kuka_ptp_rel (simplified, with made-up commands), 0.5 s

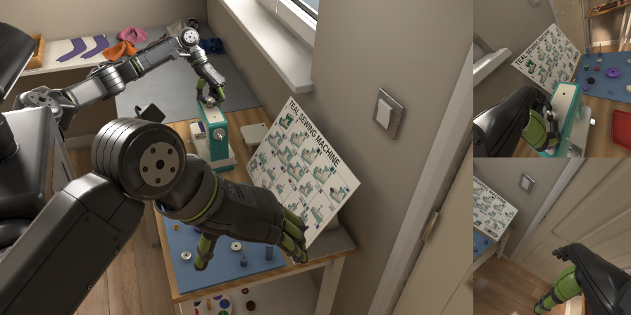R joints 8 117 32 111 -67 82 -146, 360 -335 511, 0 0 -100, 100 0 0, 96, tips 15 -12 123, 21 106 124, 4 106 125, -13 107 122, -28 104 102. L joints 57 59 -32 53 97 -92 -52, 501 472 210, -16 -16 -97, -72 70 0, 12, tips 17 -28 107, 17 -65 108, 7 -45 63, -10 -43 56, -22 -42 51. Torso joints 425. Base. Camera 261 -632 930, 22 73 -64, 96 -30 -1

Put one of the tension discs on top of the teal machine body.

L: PTP_REL {A1 -0.45, A2 -0.07, A3 0.11, A4 -0.10, A5 0.00, A6 0.30, A7 -0.30}
L: GRIP(0.0)
